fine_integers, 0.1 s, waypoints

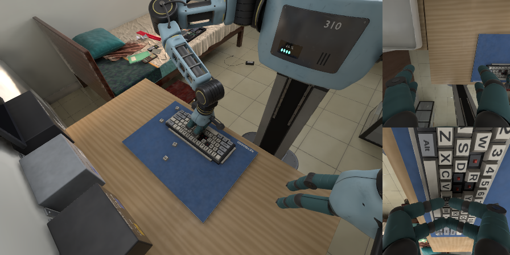R 371 -206 38, 0 -26 -97, 100 0 0, 5, tips 19 -10 110, 19 11 110, -19 6 108, -19 -6 108. L 524 212 296, 0 0 -100, 0 -100 0, 112, tips 19 66 131, 19 -66 131, -19 -66 131, -19 66 131. Base. Camera 682 110 606, -40 -47 -79, -68 73 -9
37074,-20608,3822,20867,20794,-2685,496,1856,-989,10966,1857,1126,10976,-1857,567,10764,-1857,-638,10752,52368,21168,29598,-31415,-8,41,11170,1857,6610,13104,1857,-6608,13104,-1857,-6608,13104,-1857,6614,13101,0,0,0

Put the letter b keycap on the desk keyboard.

37045,-20626,3278,21040,20672,-2682,0,1855,-524,10634,1857,334,10467,-1857,188,10493,-1857,-281,10508,52363,21178,29598,-31415,-8,26,11170,1857,6610,13104,1857,-6608,13104,-1857,-6608,13104,-1857,6614,13101,-8,10,-1
